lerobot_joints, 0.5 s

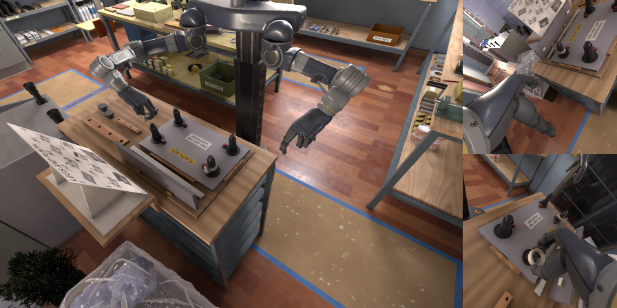R joints 48 84 -74 71 115 -92 -70, 504 -211 1006, -1 0 -100, -10 99 0, 34, tips 15 22 124, 24 70 125, 6 71 125, -10 43 56, -22 42 51. L joints 82 82 -59 80 100 -91 -39, 449 440 1068, 0 0 -100, -79 62 0, 96, tips 15 12 123, 23 -106 124, 6 -106 125, -10 -40 66, -22 -39 60. Torso joints 560. Base. Camera 1001 509 1605, -57 -34 -75, -48 88 -4
{"right_j1.pos": 48.3, "right_j2.pos": 84.0, "right_j3.pos": -74.1, "right_j4.pos": 71.2, "right_j5.pos": 114.8, "right_j6.pos": -91.7, "right_j7.pos": -70.2, "right_grip.pos": 35, "right_thumb_x.pos": 14.7, "right_thumb_y.pos": 22.1, "right_thumb_z.pos": 124.3, "right_index_x.pos": 24.4, "right_index_y.pos": 70.4, "right_index_z.pos": 125.4, "right_middle_x.pos": 5.8, "right_middle_y.pos": 71.1, "right_middle_z.pos": 125.2, "right_ring_x.pos": -9.8, "right_ring_y.pos": 42.9, "right_ring_z.pos": 55.7, "right_little_x.pos": -21.6, "right_little_y.pos": 41.7, "right_little_z.pos": 51.1, "left_j1.pos": 81.6, "left_j2.pos": 81.9, "left_j3.pos": -58.8, "left_j4.pos": 80.0, "left_j5.pos": 100.5, "left_j6.pos": -91.0, "left_j7.pos": -39.0, "left_grip.pos": 100, "left_thumb_x.pos": 15.1, "left_thumb_y.pos": 12.3, "left_thumb_z.pos": 123.0, "left_index_x.pos": 23.2, "left_index_y.pos": -105.6, "left_index_z.pos": 124.3, "left_middle_x.pos": 6.0, "left_middle_y.pos": -106.2, "left_middle_z.pos": 125.3, "left_ring_x.pos": -9.7, "left_ring_y.pos": -39.9, "left_ring_z.pos": 66.1, "left_little_x.pos": -21.6, "left_little_y.pos": -39.4, "left_little_z.pos": 59.5, "t1.pos": 560.0, "forward.pos": 0.0, "left.pos": 0.0, "turn_left.pos": 0.0}

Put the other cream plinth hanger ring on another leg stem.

{"right_j1.pos": 49.9, "right_j2.pos": 85.5, "right_j3.pos": -76.6, "right_j4.pos": 79.4, "right_j5.pos": 110.8, "right_j6.pos": -77.2, "right_j7.pos": -48.7, "right_grip.pos": 19, "right_thumb_x.pos": 16.1, "right_thumb_y.pos": 41.4, "right_thumb_z.pos": 119.4, "right_index_x.pos": 23.0, "right_index_y.pos": 62.1, "right_index_z.pos": 123.7, "right_middle_x.pos": 5.8, "right_middle_y.pos": 61.7, "right_middle_z.pos": 122.3, "right_ring_x.pos": -10.0, "right_ring_y.pos": 42.4, "right_ring_z.pos": 55.8, "right_little_x.pos": -21.1, "right_little_y.pos": 41.7, "right_little_z.pos": 51.0, "left_j1.pos": 81.6, "left_j2.pos": 81.9, "left_j3.pos": -58.7, "left_j4.pos": 80.0, "left_j5.pos": 100.5, "left_j6.pos": -91.0, "left_j7.pos": -39.0, "left_grip.pos": 100, "left_thumb_x.pos": 15.1, "left_thumb_y.pos": 12.0, "left_thumb_z.pos": 123.1, "left_index_x.pos": 23.1, "left_index_y.pos": -105.7, "left_index_z.pos": 124.2, "left_middle_x.pos": 6.0, "left_middle_y.pos": -106.2, "left_middle_z.pos": 125.3, "left_ring_x.pos": -9.8, "left_ring_y.pos": -40.2, "left_ring_z.pos": 66.3, "left_little_x.pos": -20.6, "left_little_y.pos": -38.8, "left_little_z.pos": 59.2, "t1.pos": 559.8, "forward.pos": 0.1, "left.pos": 0.0, "turn_left.pos": 0.0}
